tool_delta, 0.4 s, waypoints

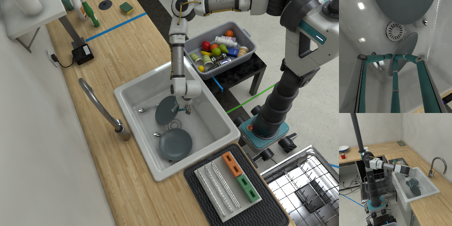R -133 1204 621, -37 92 12, -88 -39 28, 1, tips 0 -15 196, 4 0 198, -2 1 198. Base. Camera 1285, -13 89 44, 99 14 0

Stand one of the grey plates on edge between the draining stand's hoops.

R502580419537500502550t500527489i460479474m538478474 B500500500
